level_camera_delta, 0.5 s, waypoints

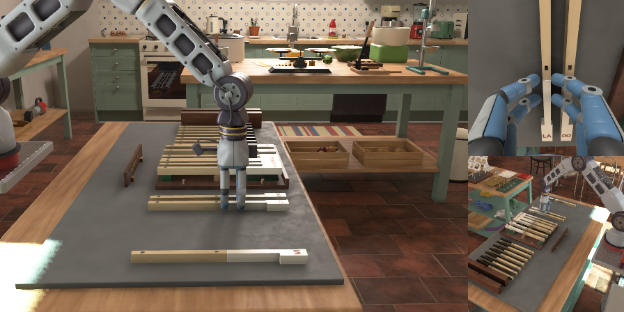R 0 432 1003, 0 100 0, -4 0 100, 16, tips 18 -16 146, 18 15 146, -18 15 146, -18 -16 147. Base. Camera 1286, 0 31 95, 100 -1 0

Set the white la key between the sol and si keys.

R500501500500500500484t500514495i500482493m500481493r500519493 B500500500
